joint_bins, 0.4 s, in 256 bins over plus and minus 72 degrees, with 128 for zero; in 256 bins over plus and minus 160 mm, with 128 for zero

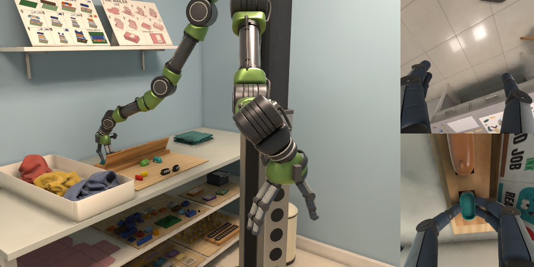R joints 36 25 42 -25 -32 -141, 515 -563 56, -1 2 -100, -54 84 2, 23, tips 0 -19 146, 12 21 146, -12 21 147. L joints 65 32 68 -39 -113 -76, 253 740 271, 0 0 -100, -100 0 0, 126, tips 0 75 145, 12 -74 147, -12 -74 147. Torso joints 815. Base. Camera 662 1355 632, -33 -92 -23, -94 34 -1

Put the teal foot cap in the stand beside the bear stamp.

128 128 127 128 128 128 52 128 120 130 128 134 129 128 135 130 128 128 128 128 128 128 255 128 128 128 128 128 128 128 128 128 128 128 128 128
